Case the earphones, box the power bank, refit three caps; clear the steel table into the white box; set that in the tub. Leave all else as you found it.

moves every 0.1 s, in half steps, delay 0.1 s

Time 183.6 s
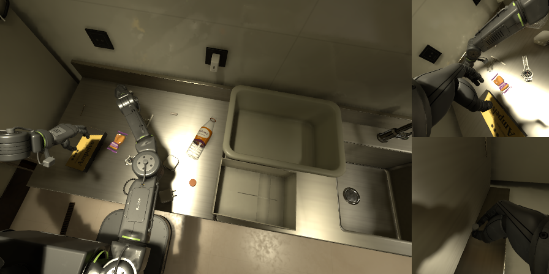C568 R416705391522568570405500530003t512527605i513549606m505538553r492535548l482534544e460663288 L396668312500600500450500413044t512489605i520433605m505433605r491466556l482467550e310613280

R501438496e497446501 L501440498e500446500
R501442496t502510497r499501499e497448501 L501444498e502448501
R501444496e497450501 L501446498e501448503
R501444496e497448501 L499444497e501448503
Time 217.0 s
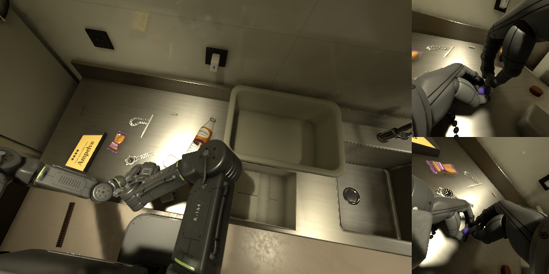C568 R455701291503600504506495600007t513527604i520547605m505547606r491537547l481535542e514617278 L454712291581559495494500400015t514477605i520449606m505449605r491464547l482465543e358644282

hold
Rt502509497i499494498m500498499
Rt501503499i499498499m500499499
Rt500499500i500501500m500501500 Lt500489497
Rt500499500i500501500m500501500
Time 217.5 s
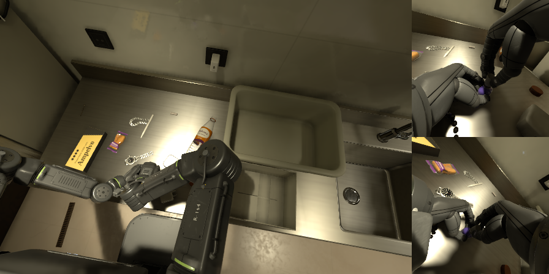C568 R455701291503600504506496600008t513527604i520548605m505547606r491537547l481535542e514617279 L454712291581559495494500400015t514477605i520449606m505449605r491464547l482465543e358644282

Rt500498500i500502500m500502500
Rt500498500i500502500m500503500
Rt500495500i500506500m500506500r500500501l500500501
Ri500507500m500508500r500498503l501499503
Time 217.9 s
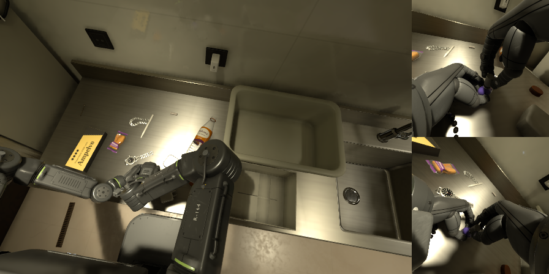C568 R455701290503600504506496600013t513524604i520550605m505550606r491537547l481535542e514617279 L454712291581559495494500400015t513477605i520449606m505449605r491464547l482465543e358644282

Rt500498500m500506500r500497504l501497503
Rr500499504l501499503
R501500498500498500500t500501500r500500502l501498503
R501502498499488502500r500500502
